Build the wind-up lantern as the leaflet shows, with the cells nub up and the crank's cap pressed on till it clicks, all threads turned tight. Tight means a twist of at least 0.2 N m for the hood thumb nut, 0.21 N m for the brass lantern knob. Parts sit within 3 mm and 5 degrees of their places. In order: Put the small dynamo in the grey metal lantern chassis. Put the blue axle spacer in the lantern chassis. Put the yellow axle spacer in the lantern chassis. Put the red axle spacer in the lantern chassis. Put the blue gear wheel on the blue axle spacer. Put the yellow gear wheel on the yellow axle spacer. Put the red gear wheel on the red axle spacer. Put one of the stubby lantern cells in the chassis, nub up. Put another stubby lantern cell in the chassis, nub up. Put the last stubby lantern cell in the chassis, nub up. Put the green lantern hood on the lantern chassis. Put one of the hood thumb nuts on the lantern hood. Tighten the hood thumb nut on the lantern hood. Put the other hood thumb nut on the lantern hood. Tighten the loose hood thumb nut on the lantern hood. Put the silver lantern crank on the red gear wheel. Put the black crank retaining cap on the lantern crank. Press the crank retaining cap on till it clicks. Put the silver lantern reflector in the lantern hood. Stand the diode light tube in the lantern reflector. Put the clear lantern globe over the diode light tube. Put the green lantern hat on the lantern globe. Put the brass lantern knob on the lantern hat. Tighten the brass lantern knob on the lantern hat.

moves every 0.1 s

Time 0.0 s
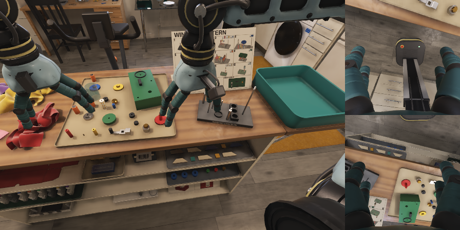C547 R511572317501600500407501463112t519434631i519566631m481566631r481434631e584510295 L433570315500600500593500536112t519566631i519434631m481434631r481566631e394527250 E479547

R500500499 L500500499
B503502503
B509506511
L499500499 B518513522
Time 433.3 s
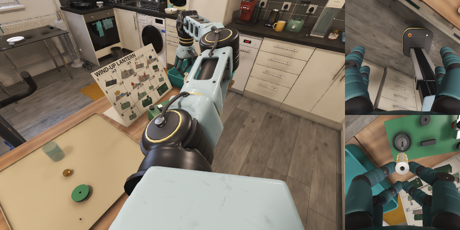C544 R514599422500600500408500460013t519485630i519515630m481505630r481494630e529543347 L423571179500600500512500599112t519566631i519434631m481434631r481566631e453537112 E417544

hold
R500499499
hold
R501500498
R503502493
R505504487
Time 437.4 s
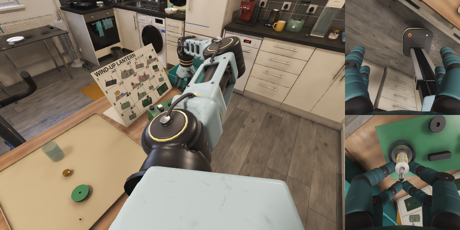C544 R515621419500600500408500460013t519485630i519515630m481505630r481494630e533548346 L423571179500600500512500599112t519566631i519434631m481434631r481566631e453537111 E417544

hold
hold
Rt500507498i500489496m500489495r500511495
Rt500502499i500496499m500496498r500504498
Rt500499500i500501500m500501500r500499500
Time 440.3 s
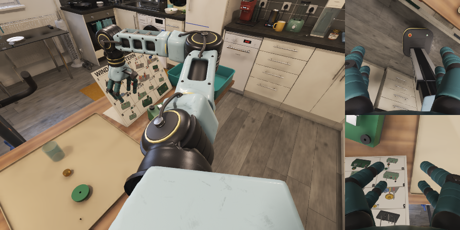C544 R451602384501600501443501418055t519465631i519535631m481535632r481465632e520546351 L423571179500600500512500599112t519566631i519434631m481434631r481566631e453537112 E417544

R426505457499481501500
R426506457500482501500
R426508457500482501500
R426509456500482501500e431529495
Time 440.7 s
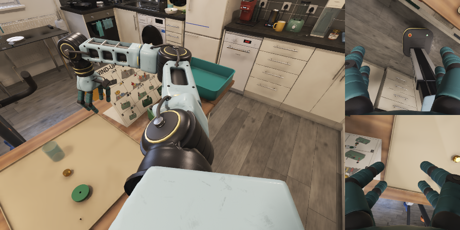C544 R424604369501600500463500407055t519465631i519535631m481535632r481465632e501556354 L423571179500600500512500599112t519566631i519434631m481434631r481566631e453537112 E417544

R426512457500481501500
R427514457501481501500
R428518458501482501500
R429522458501482501500
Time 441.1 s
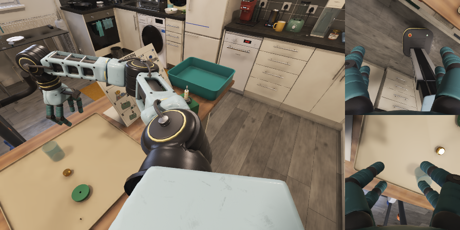C544 R403608358501600499481500402055t519465631i519535631m481535632r481465632e478563350 L424571179500600500512500599112t519566631i519434631m481434631r481566631e454537112 E417544

R432529460501483501500
R437536463501484501500
R449542470501487501500
R463545478501491502500
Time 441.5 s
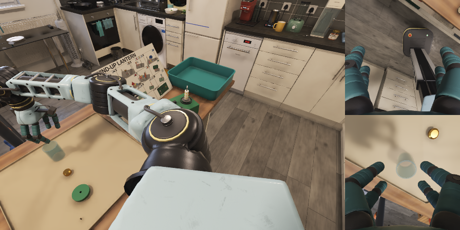C544 R381621345502600499500499400055t519465631i519535631m481535632r481465632e458567337 L424571179500600500512500599112t519566631i519434631m481434631r481566631e454537112 E417544

R479539488501494502500
R490531495
R497519500
R500510501501500501500
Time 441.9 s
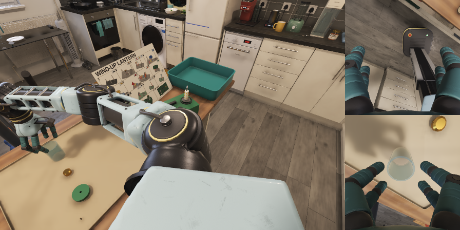C544 R376630343501600499504499400055t519465631i519535631m481535632r481465632e452570330 L424571179500600500512500599112t519566631i519434631m481434631r481566631e454537112 E417544

hold
hold
hold
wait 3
R503499501
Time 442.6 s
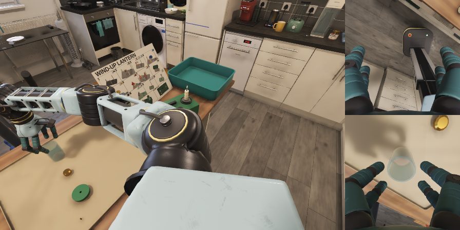C544 R376631343500600500504500400055t519465631i519535631m481535632r481465632e452571329 L424571179500600500512500599112t519566631i519434631m481434631r481566631e454537112 E417544

hold
hold
hold
hold
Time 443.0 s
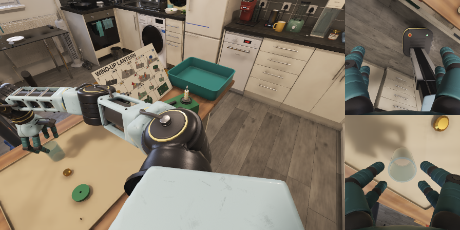C544 R376631343500600500504500400055t519465631i519535631m481535632r481465632e452571330 L424571179500600500512500599112t519566631i519434631m481434631r481566631e454537112 E417544

R502508500
R502517500
R502522499
R501521499
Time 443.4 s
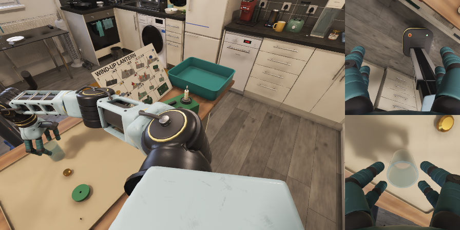C544 R376636343500600500504500400055t519465631i519535631m481535632r481465632e451572329 L424571179500600500512500599112t519566631i519434631m481434631r481566631e454537112 E417544

R501514499
hold
hold
Rt500505501i500495500m500495500r500505500
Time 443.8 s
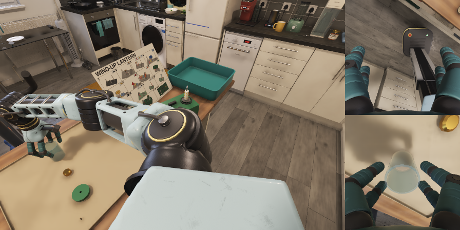C544 R376639343500600500504500400054t519465631i519535631m481535632r481465632e451573328 L424571179500600500512500599112t519566631i519434631m481434631r481566631e454537112 E417544

Rt500505501
Rt500505500i500495500m500495500r500505500
Rt500506500i500494500m500494500r500506500
Rt500506500i500494500m500494500r500506500
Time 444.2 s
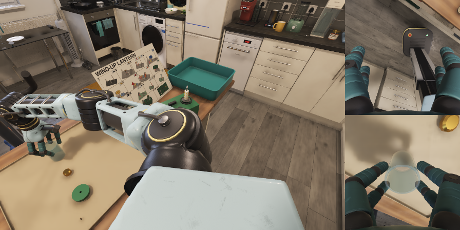C544 R376639343500600500504500400041t519472631i519529632m481529632r481471632e451573328 L424571179500600500512500599112t519566631i519434631m481434631r481566631e454537112 E417544

Rt500506500i500494500m500494500r500506500
Rt500501499i500499499m500499499r500506499
Rt500504498i500494498m500494498
Rt500508498i500487497m500487497r500511497
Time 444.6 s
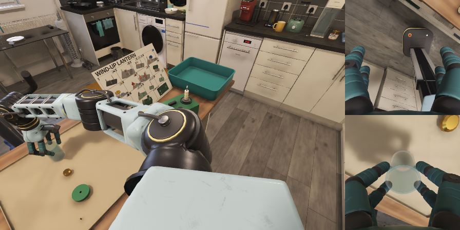C544 R376639343500600500504500400038t519473631i519528631m481528631r481474632e451573328 L424571179500600500512500599112t519566631i519434631m481434631r481566631e454537112 E417544

Rt500511498i500483496m500483496r500515496
Rt500509498i500487497m500486497r500512497
Rm500487497
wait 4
R503481500
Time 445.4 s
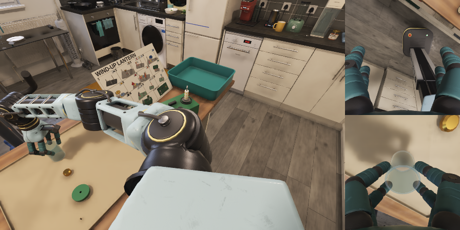C544 R376639343500600500504500400036t519474631i519527631m481526631r481474631e451573328 L424571179500600500512500599112t519566631i519434631m481434631r481566631e454537112 E417544

R506462501500501500500
R514441506500503501500
R525431511500505500500t500509498i500486496m500486496r500514496
R539430519500508500500t500510497i500484495m500484495r500516495
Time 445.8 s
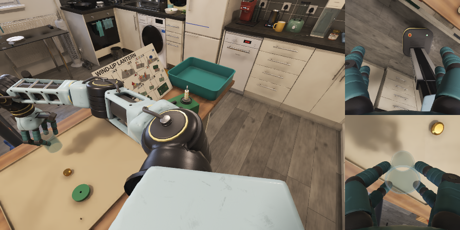C544 R381621345499600501500501400036t519474631i519527631m481526631r481474631e456569335 L424571179500600500512500599112t519566631i519434631m481434631r481566631e454537112 E417544

R550434525499511500500t500511497i500482495m500482495r500517495
R561444530499513499500
R568452534499515499500
R573461536499516499500
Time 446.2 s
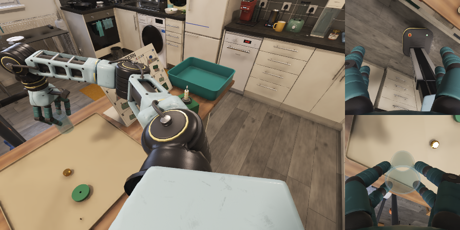C544 R399604355499600500486500401036t519474631i519526631m481526631r481474631e472563347 L424571179500600500512500599112t519566631i519434631m481434631r481566631e454537112 E417544

R576468537499517499500
R577474538499517499500
R578478539499517498500
R579481539499517498500
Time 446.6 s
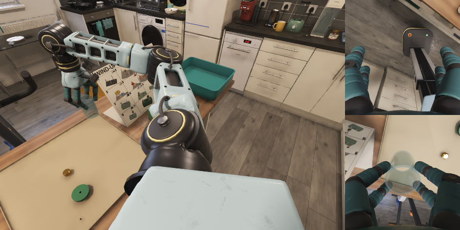C544 R423596367499600500468500405036t519474631i519526631m481526631r481474631e494557354 L424571179500600500512500599112t519566631i519434631m481434631r481566631e453537112 E417544

R580484539500518499500
R580486539500518499500
R581488539500518499500e562475488
R581490539499518499500
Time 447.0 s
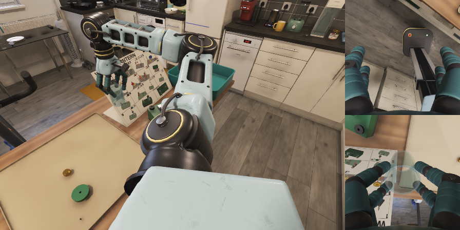C544 R447592379499600500450500413036t519474631i519526631m481526631r481474631e516548353 L423571179500600500512500599112t519566631i519434631m481434631r481566631e453537112 E417544

R580493539499518500500
R581495539500518499500
R580496540500518499500
R580496539500518499500e533492481
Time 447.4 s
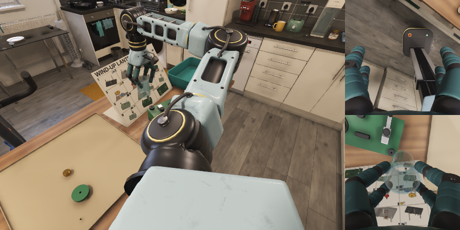C544 R473591392499600499434499425036t519474631i519526631m481526631r481474631e532543346 L423571179500600500512500599112t519566631i519434631m481434631r481566631e453537112 E417544

R580498539500518499500e527495483
R580499539501518499500e522499486
R580501539501517499500
R577503537501517499500
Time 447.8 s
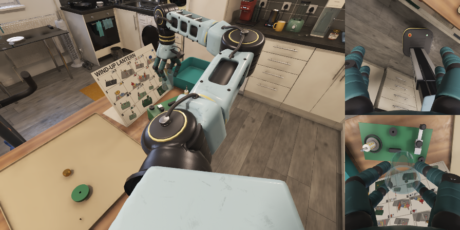C544 R498591405499600499421499439036t519474631i519526631m481526631r481474631e539542342 L423571179500600500512500599112t519566631i519434631m481434631r481566631e453537112 E417544

R571505534501516499500
R559508528501513499500
R544509521501510499500
R526507512
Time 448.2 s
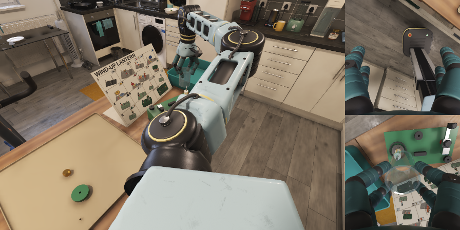C544 R516593414499600499413499451036t519474631i519526631m481526631r481474631e540542341 L423571179500600500512500599112t519566631i519434631m481434631r481566631e453537112 E417544

hold
R504500501
hold
hold
hold
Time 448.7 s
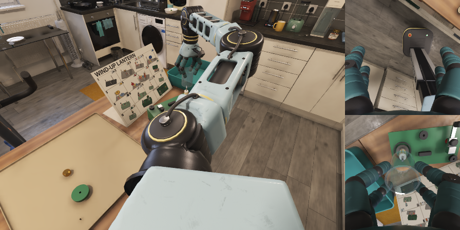C544 R518594415500600500412500452036t519474631i519526631m481526631r481474631e539543342 L423571179500600500512500599112t519566631i519434631m481434631r481566631e453537112 E417544

Rt499511497i501483495m501483495r501517494
Ri501483495m501483495r501517494
R499499498i501483495m501483495r501517495
Rt499509498i501485496m501485496r501514496
Rt499507499i501488497m501488497r501511497
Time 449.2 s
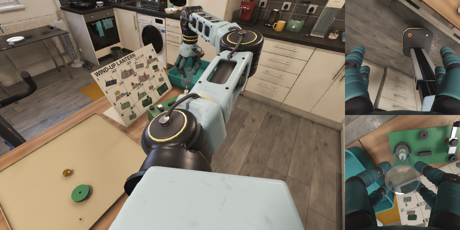C544 R517594415500600500412500452036t519474631i519526631m481526631r481475631e539543342 L423571179500600500512500599112t519566631i519434631m481434631r481566631e453537112 E417544

Ri501488497m501488497r501511497
Ri501488497m501488497r501512497
Rt500508498i501488497m501488497r501512497
Ri501488497m501488497r501512497
R501508498i501488497m501488497r501512497
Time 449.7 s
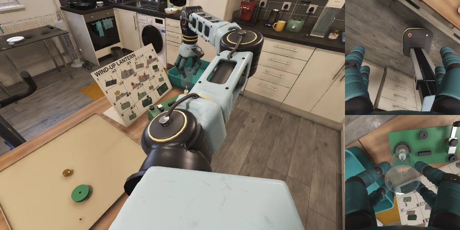C544 R517594415500600500412500452036t519474631i519526631m481526631r481474631e539543342 L423571179500600500512500599112t519566631i519434631m481434631r481566631e453537112 E417544

R501525498i501488497m501488497r501512497
R501541499i501488497m501488497r501512497e503515500
R501552499t500509498i501487497m501487497r501513497e502519502
R501551499t500510498i501485496m501485496r501515496
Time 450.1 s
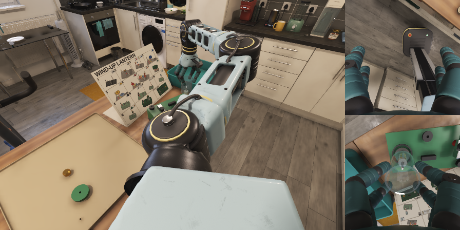C544 R518605415500600500412500452036t519474631i519526631m481526631r481474631e540546342 L423571179500600500512500599112t519566631i519434631m481434631r481566631e453537112 E417544

R501544499t499511497i501484495m501483495r501516495
R501530498i501483495m501483495r501517495
R501516498i501483495m501483495r501517495
Rt500511497i501483495m501482495r501517495
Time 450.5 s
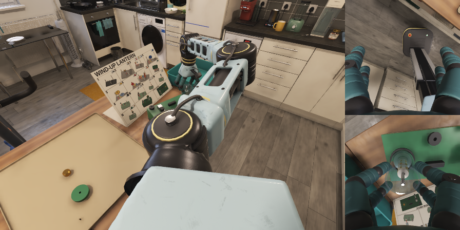C544 R518617415500600500412500452036t518474631i519526631m481526631r481475631e540550342 L423571179500600500512500599112t519566631i519434631m481434631r481566631e453537111 E417544

Ri501483495m501482495r501517495
Ri501483495m501482495r501517495
R500499499i501483495m501482495r501517495
Ri501483495m501482495r501517495
R500499499i501483495m501483495r501517495
Ri501483495m501483495r501517495
R500501499i501483495m501482495r501517495
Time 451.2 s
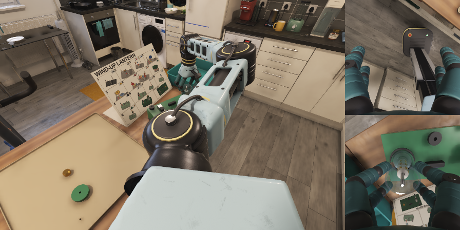C544 R518617415500600500412500452036t519474631i519526631m481526631r481475631e540550343 L423571179500600500512500599112t519566631i519434631m481434631r481566631e453537112 E417544

R501503499i501483495m501482495r501517495
R500505499i501483495m501482495r501517495
R501505499i501483495m501482495r501517495
R500505499i501483495m501482495r501517495
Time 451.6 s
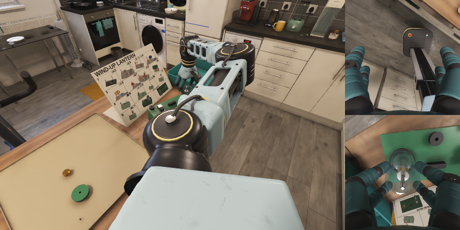C544 R518619415500600500412500452036t519474631i519526631m481526631r481475631e539550343 L423571179500600500512500599112t519566631i519434631m481434631r481566631e453537112 E417544

R500505499i501483495m501482495r501517495
Ri501483495m501482495r501517495
Ri501483495m501482495r501517495
Ri501483495m501482494r501517495
Ri501483495m501482494r501517495
Ri502483495m502482495r502517495
Rt499509498i502485496m502485496r502514496
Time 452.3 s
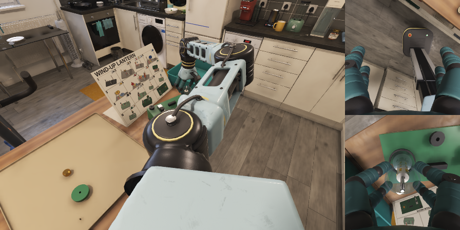C544 R517620415500600500412500452037t519474631i519527631m481527631r481474631e539551343 L423571179500600500512500599112t519566631i519434631m481434631r481566631e453537112 E417544

Rt500505499i501492498m501492498r501507498
Rt500501500i500499500m500499500r500501500
Rt500498500i500502500m500502500r500498500
Rt500496500i500504500m500504500r500496500
Rt500493500i500507500m500507500r500493500
Rt500493500i500507500m500507500r500493500
Rt500496500i500504500m500504500r500496500
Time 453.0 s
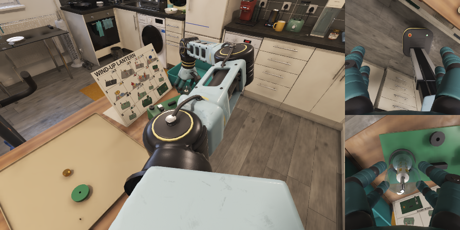C544 R517620415500600500412500452047t519468631i519532631m481531631r481469631e539551343 L423571179500600500512500599112t519566631i519434631m481434631r481566631e453537112 E417544

Ri500501500
R501491498t500497500i500503500m500504500r500496500
R501477498
R500467498m500503500
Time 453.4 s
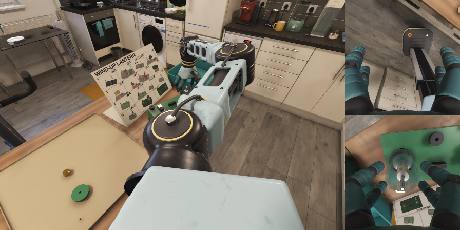C544 R518618415500600500412500452056t519464631i519536631m481536631r481464631e540550343 L423571179500600500512500599112t519566631i519434631m481434631r481566631e453537112 E417544

R497465497500499500500
R488471490500495500500e505493496
R473479480500488500500
R457486468500481500500
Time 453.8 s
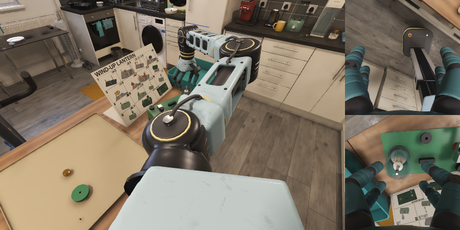C544 R515609414500600500414500450058t519463631i519537631m481537631r481463631e541547341 L423571179500600500512500599112t519566631i519434631m481434631r481566631e453537112 E417544

R446490459500476500500
R439493451499473500500e506495494
R437495446499471501500e502498498
R437497444499470501500e499501501
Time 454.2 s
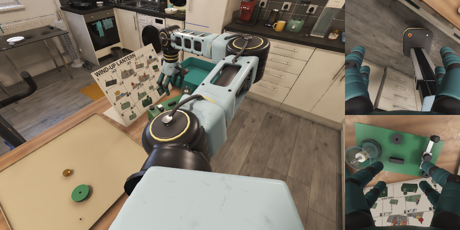C544 R496606399501600501432501427058t519463631i519537631m481537631r481463631e543545339 L423571179500600500512500599112t519566631i519434631m481434631r481566631e453537112 E417544

R438498442499469501500e494503505
R439500441499469501500
R440501440499469500500
R441502439499470500500
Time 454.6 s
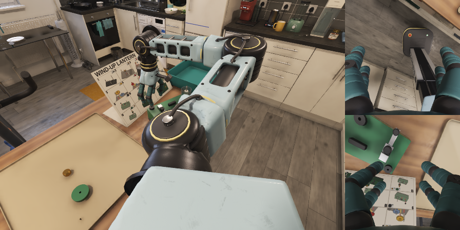C544 R476606381501600501460501408058t519463631i519537631m481537631r481463631e541545341 L423571179500600500512500599112t519566631i519434631m481434631r481566631e453537112 E417544

R442503437499470501500
R443505436499470501500
R445507435499469501500e466511519
R446509435499469501500
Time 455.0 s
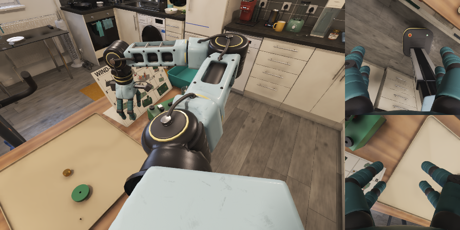C544 R458607362501600501492501400058t519463631i519537631m481537631r481463631e532546347 L423571179500600500512500599112t519566631i519434631m481434631r481566631e453537112 E417544

R448511434499469501500
R449512434499470501500
R451515433499470500500
R453518433499471500500
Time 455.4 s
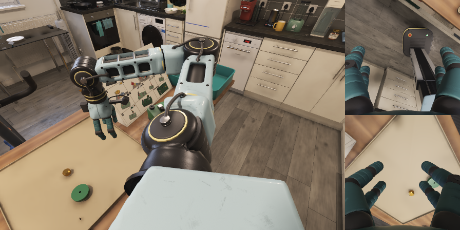C544 R441611342500600501526501403058t519463631i519537631m481537631r481463631e516551353 L423570179500600500512500599112t519566631i519434631m481434631r481566631e453537112 E417544

R455522432499471500500
R457528433499472501500e433523501
R460534434499473501500
R464542439499475501500
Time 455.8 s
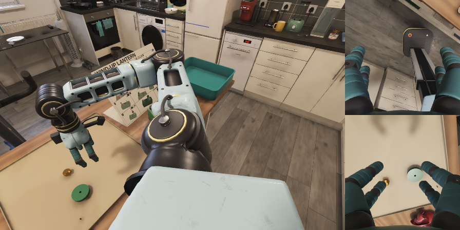C544 R428618324501600500551500414058t519463631i519537631m481537631r481463631e495559354 L423570179500600500512500599112t519566631i519434631m481434631r481566631e453537112 E417544

R470550445500478501500
R478554456500483501500
R486553469500488502500
R492545482499493502500
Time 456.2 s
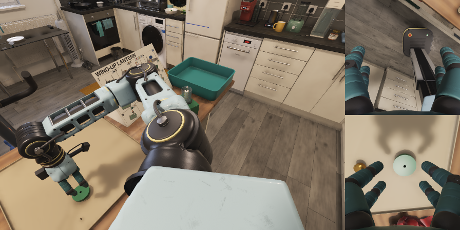C544 R419634307501600501570499428058t519463631i519537631m481537631r481463631e479568350 L424571179500600500512500599112t519566631i519434631m481434631r481566631e454537112 E417544

R497534491
R500523496500498501500
hold
hold
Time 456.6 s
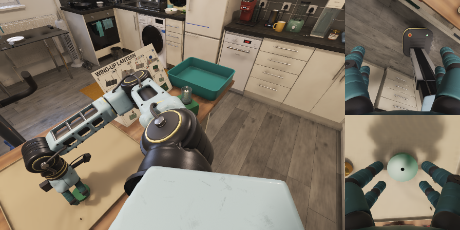C544 R417645304500600500573500432058t519463631i519537631m481537631r481463631e477571348 L424571179500600500512500599112t519566631i519434631m481434631r481566631e454537112 E417544

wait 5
R501499501
hold
hold
hold
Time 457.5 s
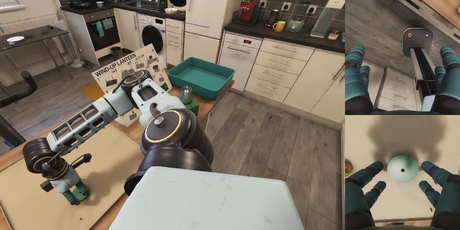C544 R417645304500600500573500432058t519463631i519537631m481537631r481463631e477572348 L424571179500600500512500599112t519566631i519434631m481434631r481566631e454537112 E417544

R502507501
R502514501499500500500
R503517501
R502515500
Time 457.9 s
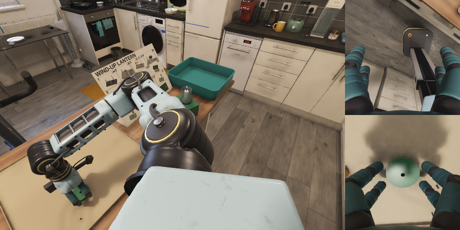C544 R417649304500600500573500432058t519463631i519537631m481537631r481463631e477573347 L424571179500600500512500599112t519566631i519434631m481434631r481566631e453537112 E417544

R502510500
hold
hold
Rt500505500i500495500m500495500r500505500
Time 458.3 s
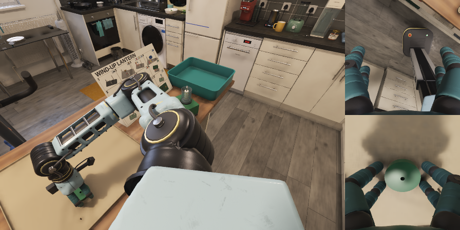C544 R418651304500600499573499432058t519463631i519537631m481537631r481463631e477573347 L424571179500600500512500599112t519566631i519434631m481434631r481566631e454537112 E417544

hold
Rt500505500i500495500m500495500r500505500
Rt500505500i500495500m500495500r500505500
Rt500505500i500495500m500495500r500505500
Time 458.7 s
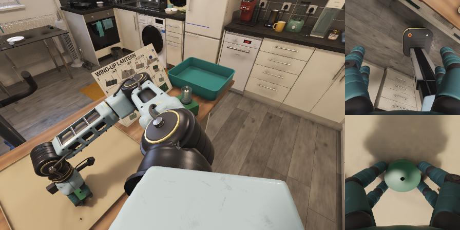C544 R418651304500600499573499432047t519469631i519532631m481532631r481468631e477573347 L424571179500600500512500599112t519566631i519434631m481434631r481566631e454537112 E417544

Rt500505500i500495500m500495500r500505500
Rt500505500i500495500m500499500r500505500
Rt500502499i500496499m500496499r500504499
Rt500506499i500490498m500489498r500510498
Rt500510497i500483495m500482495r500516496
Rt500511497i500482495m500482495r500517495
